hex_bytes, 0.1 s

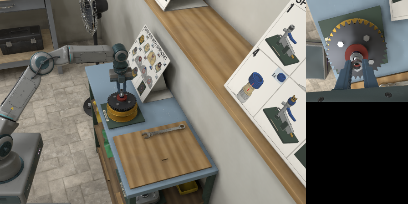R -117 1067 1304, 2 100 1, 98 -2 19, 18. Base. Camera 2067, 3 66 75, 100 -4 0

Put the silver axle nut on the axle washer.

8017FF821800800800FF9800800800
